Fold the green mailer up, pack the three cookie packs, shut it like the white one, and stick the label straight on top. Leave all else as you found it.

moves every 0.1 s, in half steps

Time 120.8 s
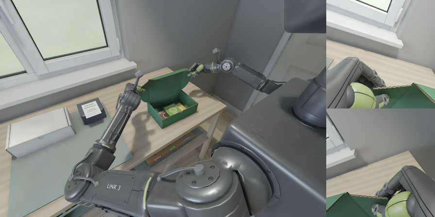C543 R539612447418555487484500599000t515537624i521549625m505553625r487555622l472549610e643605385 L475614405548555568582500442000t515461624i521448624m504446626r487442622l472450610e451604286

R501498484498536499500 L511500491500462500500e532536518
R500498481498536499500t503514495i499494497r501495498 L514500490500462500500t502486495i500504499m501509496r500503499
R498498480500538500500 L516500488501462498500
R496498478500538500500 L518500489499464497500
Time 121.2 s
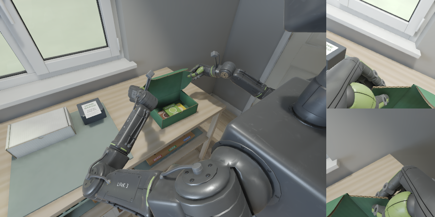C543 R540612445417555509511500599000t515536624i521549625m505552625r487555622l472549610e639614380 L476614404527555579595500467000t514461624i521448625m504446627r487441622l472450610e459611290

R496496478500536500500 L519500491498464499500
R495496477500536500500 L523502493500464500500
R491498474500536500500 L527502494500466500500e544516545
R488496471500532500500 L531500495499468497500e544510547
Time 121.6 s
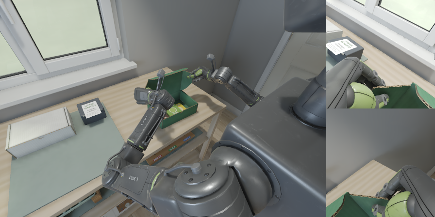C543 R540612441422555531537500593000t515537624i521549625m505552625r487554622l472549610e629623375 L480614402505555584600500493000t515460624i521447625m504446627r487442622l472450610e468616298

R482496469500528500500 L534500500499472497500
R479496468500518500500e451518495 L536500505500482500500
R472498468500508500500e465510497 L537500508
R469500471 L536502511t501488496i499507497
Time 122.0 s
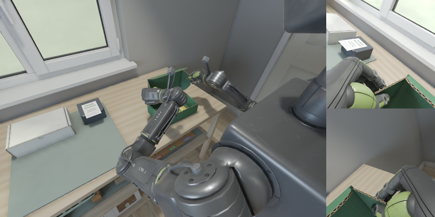C543 R537612436427554543551500586000t516537624i521550625m505551624r488551620l472549610e620627373 L486614403493554584600500508000t516460624i521445625m504448626r487444621l472450610e476617306

R469502473500498500500t502515495i500492497m499500500 L534504513500502500500
R470504474502496501500 L534506511502504501500
R471506472503494503500t499513496r500501500 L537510510504506501500
R474506475 L532510510t499486495m500508497
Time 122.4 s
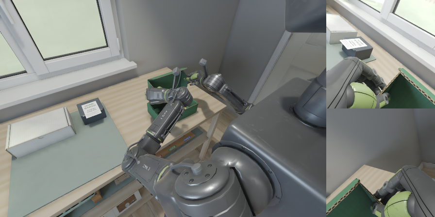C543 R535612434428553545553498585001t519539624i522556627m503553625r488550620l472549610e617629371 L489614403490553584599502511003t518460624i520441626m504444627r487444621l472450610e480618308

Rt497512496i498484495m501496498 L524508510
L520506510501510498500
R479502487
hold
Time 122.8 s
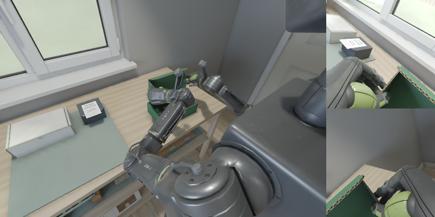C543 R534613432428552546553498585005t519539624i521561628m504556627r488551620l472549610e616630370 L490614404489552585599503511004t519458624i520438627m502442628r487444621l472450610e480618309

hold
R493514475506492506500 L525520500504510499500
R502528461515492511500 L537536491510510503500
R508538454515492511500 L542544486511510506500e506524475
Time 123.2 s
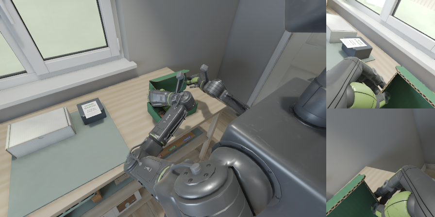C543 R535615429426546549553494585006t518539624i522562628m504557627r488551620l472549610e621632365 L492616402487548587599505512004t519458624i521437627m502441628r487444621l472450610e481620307

R507542458513492511500 L538546485511510506500e504520474
R505546464512492510500t501512496 L534548486511510506500e503522471
R508550469510490507500 L530546484511510506500e501522469
R517556478513488506500 L524548483511510506500e500520466
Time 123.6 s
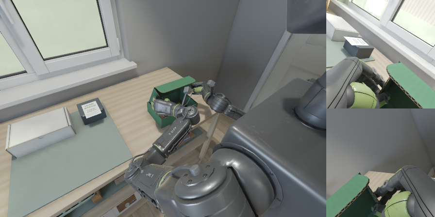C543 R540622423423535553553488584005t517539624i522562628m504555626r488551620l472549610e631634354 L497623397485538591599511512006t518458624i521434628m502441629r487444621l472450610e482625301

R527556488513486506500 L518548483511508506500e500518466
R518542491 L509548478511500504500e505518470
R504518495500494500500t501509497i499487496m500499499 L500544475510494501500
R499504496498494499500t501503499i500497499m500501500 L500530481506496500500
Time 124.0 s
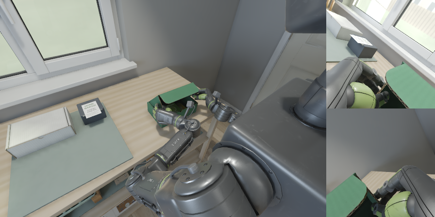C543 R544629421419529552549484586002t517539624i522557628m504553625r488551620l472549610e640633348 L498630392481529594598513515000t518457623i521438627m503444628r487444621l473450610e483629295

R501502492497492497500t501499500i500504501m500502500r500501500l500501500 Li500513496m502508496l495499500
R504502489495490494500t501498500i500506501m500504501r500504500l500504500 Ll489498501
R509502486496488492500t501500500i500503501m500501501r500501500l500501500 Lt500489495l486498501
R515506486499482491500t501498500i500503500m500502500r500503500l500503500 Li499511496l485497502
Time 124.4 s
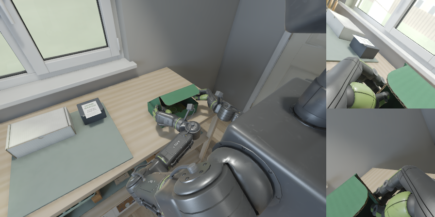C543 R546629419417532546543485589008t517536624i522562628m504556626r488554620l472552610e645630349 L498632391480526594598513518000t519457623i522440627m504444627r487444621l480451608e484629294

R519508487497476489500t500495500i499506499m500505500r500505500l500505500e560448529 Lt500489495l484497502
R529502501491480482500t499481500i499512496m500513499r500516501l500520500e565428552 Li499510497l483497502
R537492516486484477500t498494500i499505496m500505500r500506501l500511500e560412569
R538480525486488472500t499487500i500510498m500513500r500512501l499516500e553400578 Lt501488495
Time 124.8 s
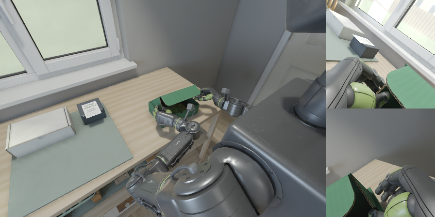C543 R552630419416544531528486595029t516524624i521571625m504565625r488565621l472566610e658615359 L498632391480527594598513517000t519457623i521441627m504445627r487444621l480450609e484629294

R535472523484488470500t499481500i500516500m500521500r500517501l500521500
R523462520487488469500t499469500i500527500m500528500r500528501l500527498 L499512497
R512454516492488466500i500521501m500523501r500523501l501524495
R504450514492486464500t500485499m500517499r500519499l501515494 Lt502488495i499509497m500507497
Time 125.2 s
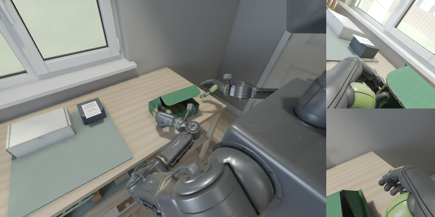C543 R558624423426565520517489598081t515498625i521596626m504592626r488590623l472593608e663594374 L498632391480527594598513517000t519457623i521441627m504445627r487444621l480450609e484629294

R498448512494486465500i500505500r500512499
R491450508496484467500m500505499l500504498
R484454503495482469500
R477460499497480470500
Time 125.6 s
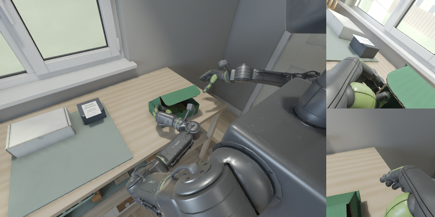C543 R557614425443582510503490599094t515492624i521601626m504601625r487602622l472599605e659587382 L498632391480527594598513517000t520457623i521441627m504445627r487444621l480450609e484629294

R470462495501476471500
R461466490502474473500 Lt503488495
R454468486502472475500
R449474482502470475500
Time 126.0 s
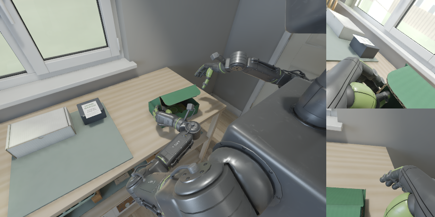C543 R552608423458591502485491598094t515492624i521601626m504601625r487602622l472600605e646591391 L498632391480527594598513517000t520457623i521441626m504445627r487444621l480450609e484629294

R445478481502470475500t500502501r500498500l499500500
R442486478499472477500t500507501i500498500m500498500l499500500
R441492475499472477500t500502500l500501500
R438496472498472479500t500504500
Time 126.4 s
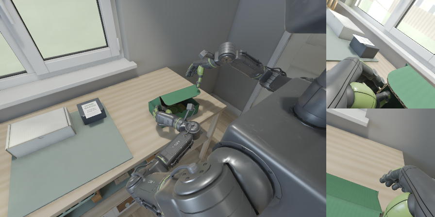C543 R540605419476597494463496593089t515496625i521600626m504600625r488600622l472598606e628593399 L498632391480527594598513517000t521457623i521441626m504445627r487444621l480450609e484629294

R434500469496472478500t500497499
R431504468496472478500
R431506468496472478500
R431506466496472478500t500499500e415482509
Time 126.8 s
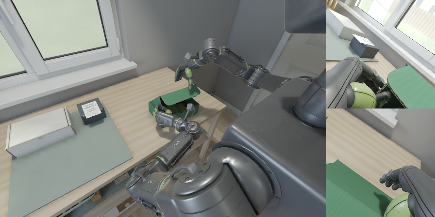C543 R525606411497599488442508581090t515495624i521599626m504599625r488600622l472600605e609591403 L498632391480527594598513517000t521457623i521441626m504445627r487444621l480450609e484629294

R435506467496474480500
R459502479500484487500
hold
R501498498 Lt501488495
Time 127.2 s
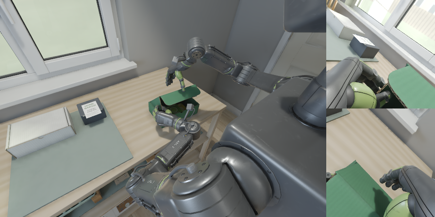C543 R516607407509599487433515573090t515494624i521599626m504599625r488600622l472600605e597588403 L498632391480527594598513517000t521457623i521442626m504445627r487444621l479450609e484629294

R503498499499500502500
hold
R501508496498502499500t500503501m500499500r500498500l500498501 Lt502480491i500512496m500508496r500501500l478497501
R507532492498506499500t500510502i500496501m500497500 Lt504467481i499520492m501512494r501503499l477496501
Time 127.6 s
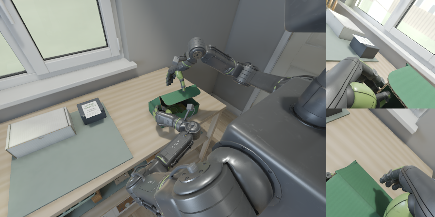C543 R517607407508599487434515573090t515495624i521599626m504599625r488600622l472600605e598589403 L498632391480527594598513517000t521457623i521442626m504445627r487445621l479449609e484629294

R512550489498508499500t500505500i500496500m500495500r500496500l500497502 Lt505461474i498524489m501515492r501504498l476496501
R512548489502506501500t500502499m500495500r500496500l500499501 Lr501504499l477500500
R509536492507504504500t500504499i500492499m500495500r500496500l500493503 Li496523489l479501499
R504524495512502508500t500497499i500497499m500495500r500496500l500496502 Li497524489r500501500l478501499
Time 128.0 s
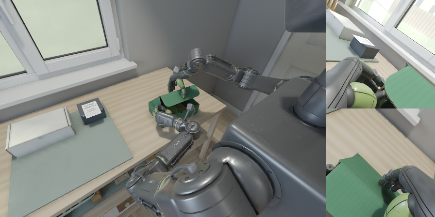C543 R519617405506599488437514576078t515500624i521593626m504594625r488595622l472596607e602595401 L498632391480527594598513517000t521455623i522442626m502445627r488449620l477446609e484629294

R503516499518502510500i500501500m500495500r500496500 Li497524489r500501500
R503514499518500510500t500507501i500499501m500499500r500495500l501497501 Li496523490r500502500l477500500
R500506500514500509500t500510501i500498501 L503502497498506499500t502476487i497514495m502509496r500501500l497504499
Rt500511501i500496500m500501500r500496500l500497501 L502498492496516501500t500496498i500502499m501502499r500499500l509504499
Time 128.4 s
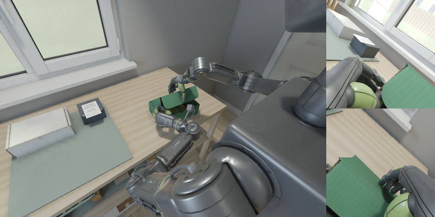C543 R519620405500600498437501577076t515500624i521592626m504590625r488590622l473591609e606597400 L498633391480527594598513517000t522455623i522442626m502445627r488450620l462440610e483629294

R500500500504500501500m500499500 L502494486494524500500t500502500i501499500m500499500r500497500l511501499
R499498497 L504492480493528502500t500504500i501497499m499497499r500495500l508496499
R499500497506500502500t500507500i500498500r500499500l500500499 L505496478492528504500t499500500i501500500m499500499r500498500l503499500
R501508496516500509500m500499500r500498500 L503502476492530504500t500501500i501500499m500498499r500497500l500498500e446478464
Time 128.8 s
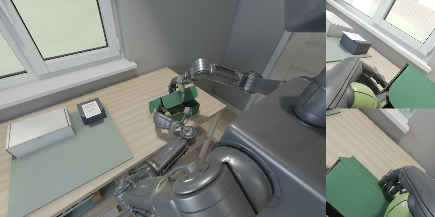C543 R519620406499600502437498577070t514505625i521590626m504590625r488587622l473587610e606598400 L499633387497532595599516497004t522459623i524437626m502442627r488446620l473441609e475627287

R504518493523500514500t501507500m500498500l500500499 L495504475489528503500t498511501i500493499m500490499r500495500l500490500e442472465
R505522491525500514500t501506500i500497500m500497500r500498500l499501499 L479496472481522500500t495522501i500486498m500485499r500482502l499482499e443466467
R507522492523500514500t501506500i500496500m500497500r500497500l499501499 L465488472473516500500t493524500i497489499m501487499r499484502l499485500e443458469
R505524491522500511500i500495500m500497500l499501499 L455482471469512499500t495514500i497496500r499488501l500493500e443450474
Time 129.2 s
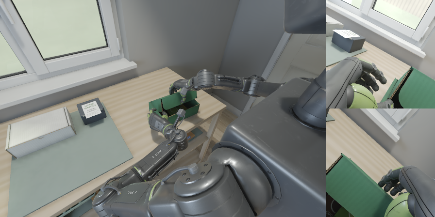C543 R520624405489598519438478575063t515509625i521588626m504587625r488585622l473583611e612602398 L496633382513545588597514479035t518477624i524426625m502429626r488432621l472426609e463620280

R506524489518500510500t500506500m500497500r500497500l499500498 L459482477471508497500t498502500r499495500l500499500
R508524488514500509500i500496500m500497500r500497500 L477490486484504499500m501500500
R508524488514500509500t501507500i500496500l499500498 L495496494r500499500
R508526488513500506500i500495500m500498500
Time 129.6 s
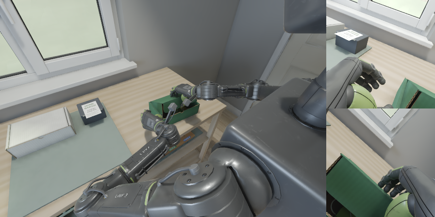C543 R520627404483594529440466572060t514510625i521586625m504585625r488581622l473582609e616606395 L491632378517556581596510473038t516480624i521427625m504427625r487427621l473425609e456614277

R506526487513500506500 L503498499500500500500
R506528489513500506500e512514487 Lt499499500
R506524489511500506500e511510491 L500498500
Rt500505500
